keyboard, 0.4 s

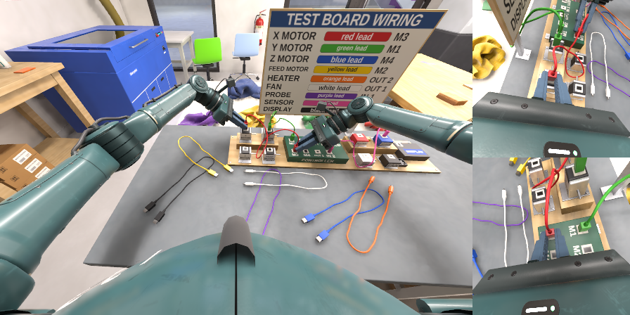R 230 406 438, -68 74 3, 4 0 100, 15. L 28 363 516, 75 66 -1, -4 3 -100, 15. Base. Head 0 47. Camera 469, 0 73 69, 100 0 0

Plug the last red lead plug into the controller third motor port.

R> f2 x15 L> d1 f1 w1 x15
